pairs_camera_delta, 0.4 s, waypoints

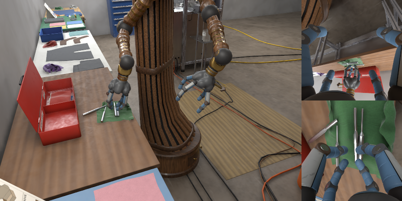R -215 31 1334, -30 85 44, 77 49 -41, 34, tips 0 -27 179, 27 0 179, 0 27 179, -27 0 179. L 213 -13 1220, -48 70 53, 46 71 -52, 160, tips 0 89 179, 90 0 179, 0 -90 179, -90 0 179. Base. Camera 1599, -3 -86 -51

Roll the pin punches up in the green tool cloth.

R: position x=-35 y=+6 z=-20 rotation rx=+1.3 ry=+8.8 rz=-7.0 grip=+2 thumb thumb_x=+0 thumb_y=-1 thumb_z=+0 index index_x=+0 index_y=+0 index_z=+0 middle middle_x=+0 middle_y=+1 middle_z=+0 ring ring_x=-1 ring_y=+0 ring_z=+0 | L: position x=-1 y=+0 z=+0 grip=-1 thumb thumb_x=+0 thumb_y=+0 thumb_z=+0 index index_x=+1 index_y=+0 index_z=-1 middle middle_x=+0 middle_y=+0 middle_z=+0 ring ring_x=+0 ring_y=+0 ring_z=-1 | base forward=+0 left=+0 turn_left=+0.0
